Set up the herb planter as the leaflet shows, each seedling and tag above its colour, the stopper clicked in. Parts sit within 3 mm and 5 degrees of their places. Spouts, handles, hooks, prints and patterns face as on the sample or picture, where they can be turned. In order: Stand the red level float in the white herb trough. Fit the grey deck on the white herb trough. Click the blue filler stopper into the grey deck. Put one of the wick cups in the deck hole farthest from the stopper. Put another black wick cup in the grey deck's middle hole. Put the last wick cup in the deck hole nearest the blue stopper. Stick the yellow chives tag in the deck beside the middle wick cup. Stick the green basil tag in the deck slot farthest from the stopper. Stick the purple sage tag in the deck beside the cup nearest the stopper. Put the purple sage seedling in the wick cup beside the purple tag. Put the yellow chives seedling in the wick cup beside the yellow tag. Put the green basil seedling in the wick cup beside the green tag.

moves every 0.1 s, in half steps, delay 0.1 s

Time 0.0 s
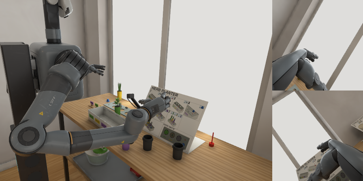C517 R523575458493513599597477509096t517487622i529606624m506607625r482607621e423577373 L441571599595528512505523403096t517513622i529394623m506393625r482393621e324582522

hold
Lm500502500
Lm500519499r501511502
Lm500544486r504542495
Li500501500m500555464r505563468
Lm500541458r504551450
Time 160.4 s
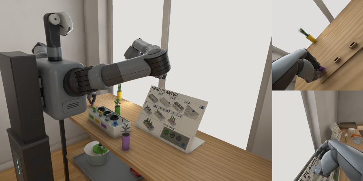C517 R539561529540571558582500442030t517524624i526570625m506570625r487540567e521527432 L411644627494598519429509430001t517465624i524448625m506448625r487460565e339534580

L500498500m500501499r500500497
L500496500
L498490501
L500486500
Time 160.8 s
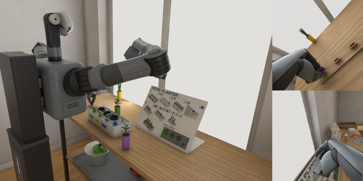C517 R539561529540571558582500442030t517524624i526570625m506570625r487540567e521527432 L411643627494598518429508430001t517465623i524448625m506447625r487460562e339534580

L500484500
L499484498
L499482498
L500484500
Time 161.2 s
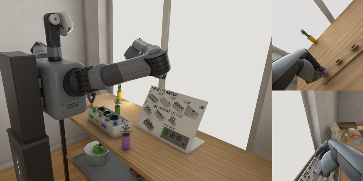C517 R539561529540571558582500442030t517524624i526570625m506570625r487540567e521527432 L411640627493598518429508430001t517465623i524448625m506447625r487460562e337532578

L500488500
hold
hold
hold
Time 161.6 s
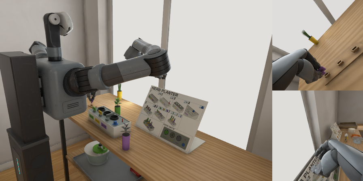C517 R539561529540571558582500442030t517524624i526570625m506570625r487540567e521527432 L411638627493598518429508430001t517465623i524448625m506447625r487460562e336532578

L506486495
L517468489
L529448482
L540436476500502500500
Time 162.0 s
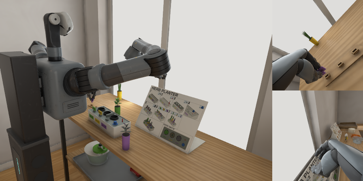C517 R538561529540571558582500442030t517524624i526570625m506570625r487540567e521527432 L413633626493598518429508430001t517465623i524448625m506447625r487460562e335531576

L555430469t502496499r500499499
L566430464499502498500
L575434460e530480512
L579440457
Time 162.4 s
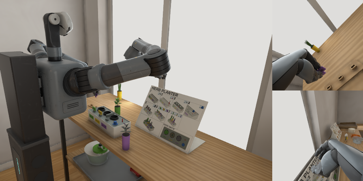C517 R538561529541571558582500442030t517524624i526570625m506570625r487540567e521527432 L425619619495598518428509431001t517465623i524448625m506447625r487459561e337527577

L580446453500502500500
L578450447
L576454441499502498500
L574458435499502498500e560474514
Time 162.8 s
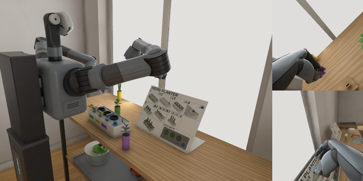C517 R539561529541571557582500442030t517524624i526570625m506570625r487540567e521527432 L442607608495598518428509432001t517465623i524448625m506447625r487459561e348523581

L567462428499502498500e563472511
L562466421499504498500e562476507
L555472412
L546478407499502498500
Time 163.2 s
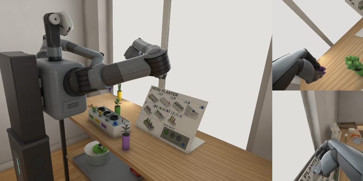C517 R539561529540571557582500442030t517524624i526570625m506570625r487540567e521527432 L457599593496598517426509433001t517465623i524448625m506447625r487459561e361518582

L533484401499502498500
L525492397
L513500395497502500500
L504506394497504500500e564482490
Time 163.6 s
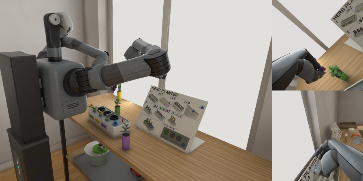C517 R539561529541571557582500442030t517524624i526570625m506570625r487540567e521527432 L463597571497599517426509434001t517465623i524448625m506447625r487459561e374514582

L496514396
L488522396499502498500
L484532400499502498500t500496499
L482542404
